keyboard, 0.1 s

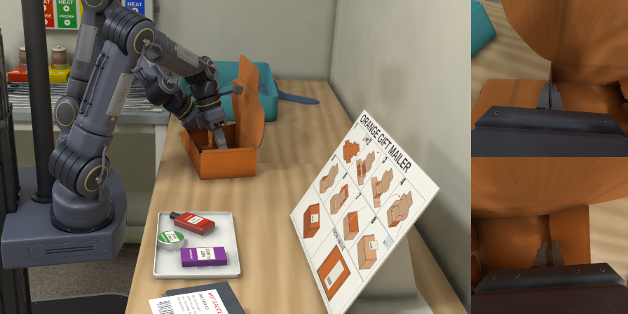R -12 619 1615, 32 94 -11, 24 -20 -95, 9. L -24 629 1771, 77 62 19, 24 0 -97, 2. Base. Camera 677, 1 37 93, 100 -3 0

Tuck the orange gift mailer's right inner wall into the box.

R> d1 f3 s3 i1 l2 x3 L> x2
